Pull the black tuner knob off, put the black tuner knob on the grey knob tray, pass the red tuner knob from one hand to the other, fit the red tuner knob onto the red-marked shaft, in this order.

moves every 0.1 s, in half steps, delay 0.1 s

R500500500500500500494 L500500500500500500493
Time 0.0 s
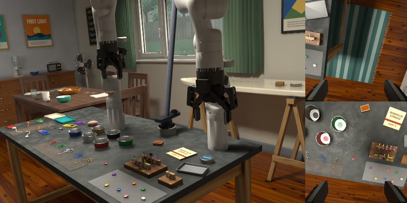C512 R453537560500600500579500438085e439459637 L536561452500600500579500438085e535466529

R498510498500502500500 L492506512500508500500
R496526496500506502489 L481518533500520500486
R492542494498510504500 L468528551500534500500
R492552494498512504494 L459536568500544500493
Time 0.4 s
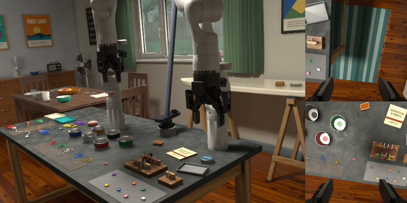C512 R452541559499600500577500436072e440459637 L533564457500600500572500430070e536465531

R492558492498514504500 L453540576500548500500
R492560492498514504493 L453542576498548500493
R490560492496514504500 L455542576498550500500
R488558492496514504494 L453540576500550500493
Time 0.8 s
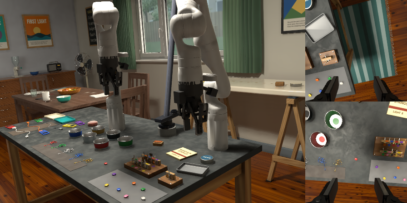C512 R450554557496600499569502428059e440460634 L523573473499600500542500409057e538460541

R490560492496514504500 L453540578500548498500
R492560490496514504494 L453542578500548500493
R492560492496512504500 L455542576500550500500
R490558492496512502493 L455540576500550500493
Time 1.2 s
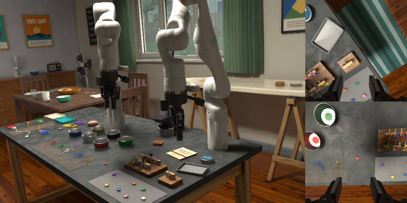C512 R448570555492600497560503420047e442462630 L512584492500600500500500400042e539458549

R490558492496514502500e515512479 L453540578500550500500
R490558492496514504494 L455542576500548500493
R492560492496514504500 L455542576500548500500
R490560490496514504494 L455542576500548500493
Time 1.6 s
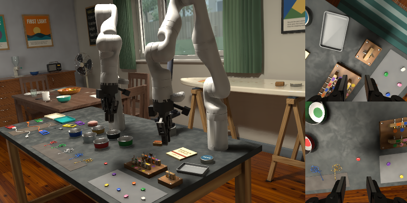C512 R445583553489599496551502414034e445465624 L501593509501600500462500407028e536458552

R490560492496514504500 L455542576500550502500
R492560492496512504500 L455542578500550502500
R492552492496512502500 L459536568500544500500
R494542496496510502500 L466530555500534500500
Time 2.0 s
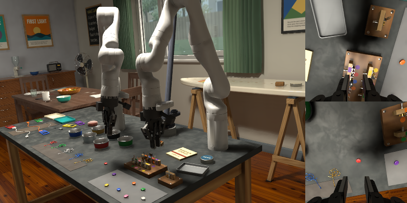C512 R443595552486599495543502410028e447468619 L493602524500600500434500425021e531459553

R496526496 L477518535500522502500
hold
R498500500500502500500
L500498500
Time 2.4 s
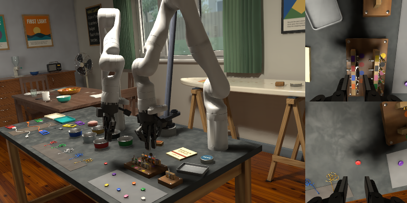C512 R443599551485599495540501408028e449470616 L489605530500600500424500435021e527461554

hold
L498506498
L498514496
L498522496
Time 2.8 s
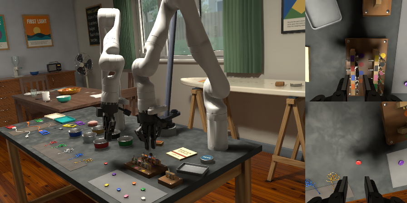C512 R443599551485599495539501408028e449470616 L488606530500600500424500435021e527461554

L498524498
L500522500
L500516498
L500510500
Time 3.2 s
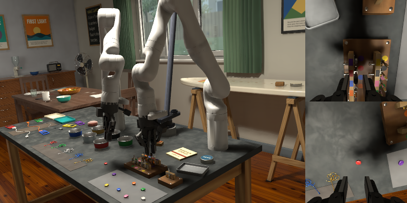C512 R443599551485599495539501408028e449470616 L488611529500600500424500434021e522464551

hold
hold
L500500500500500500478
hold
hold
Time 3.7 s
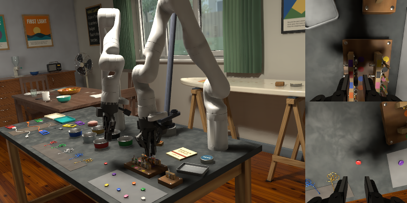C512 R443599551485599495539501408028e449470616 L488612529500600500425500434021e522464551

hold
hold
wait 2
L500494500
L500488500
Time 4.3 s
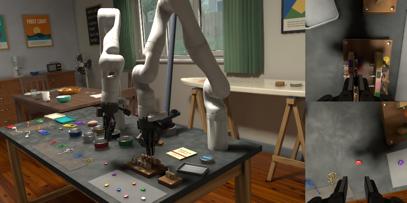C512 R443599551485599495539501408028e449470616 L488612529500600500425500434006e522464551

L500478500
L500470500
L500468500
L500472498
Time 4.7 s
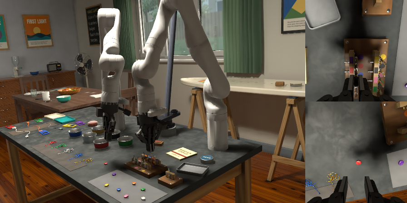C512 R443599551485599495539501408028e449470616 L488606529500600500425500434006e525462553

L500486500
hold
L500500500
hold
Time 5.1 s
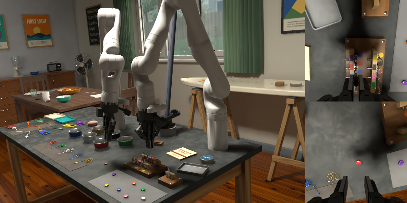C512 R443599551485599495539501408028e449470616 L488604529500600500425500434006e528460555

R500502500 L506500498500502500500
R498508498500498500500 L526504491500508500500
R496516498500496500500 L551506482500516500500
R496522498 L571506475500522500500
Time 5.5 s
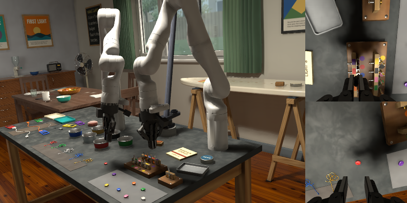C512 R442601551485599495540501408028e449471615 L492604528500600500422500438006e529460554

R496526496498496500500 L579506473500524500500
R496528496 L581510473500524500500
R496526496498496500500e508510488 L579514473500526500500
R496526496500496500500 L573524475500526500500
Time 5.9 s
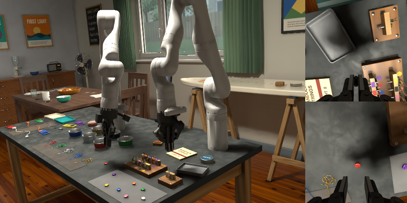C512 R441606550485599494542500409028e449473612 L509606522500600500411500454006e537458550

R494528496500496502500 L565540477500528500500
R494530496498496502500 L561550480498528500500
R498528496498494500500 L555552482498526500500
R496530496 L541546486498520500500
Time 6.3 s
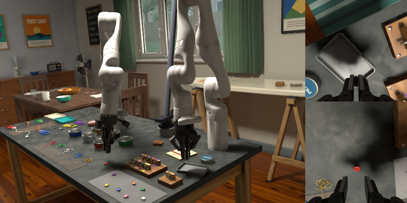C512 R440613549485599493545500411028e450475609 L524615517500600500404500474006e540460539

R494528496500496500500 L522536493500510500500
R494528496500496500500 L506526498500504500500
R494522498498496500500 L502520498
R496514498 L500512500500500498514
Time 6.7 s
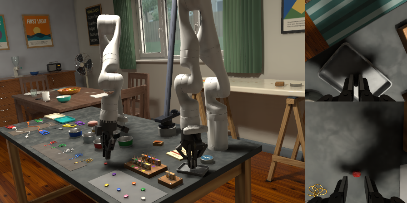C512 R439619548485599492548500412028e449479604 L528623515500600500402500481006e538466527

hold
L500500500
L500500500
hold
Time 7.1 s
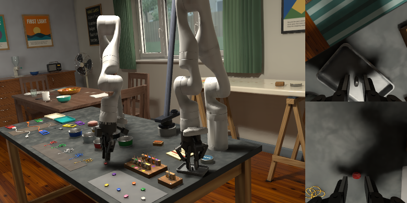C512 R439620548485598491549500413028e449480604 L528624515500600500402500481020e537467527

hold
R502506500506506492500 L500486500
R504514500509512482500 L498470500
R502520500509512480500 L490448500504506502500
R504520500509510482500 L482434505510514504500e568466543
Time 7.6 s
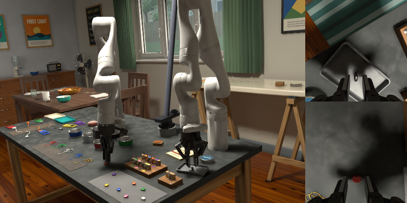C512 R439623548494600497543500410028e441482600 L527617516500600502401500483020e542462533

R502516500508506488500 L476430505512518506500
R500514500 L478438507512518506500
L484460505510512504500
hold
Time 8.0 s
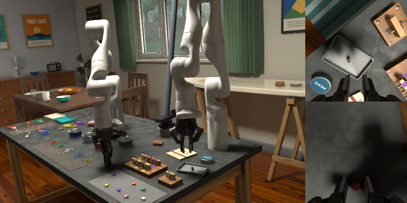C512 R440625548500600500540500409028e437484598 L523604517497600509400498494020e552458541

R498500500500502500497 L498500500
R500500500500502500472
hold
hold
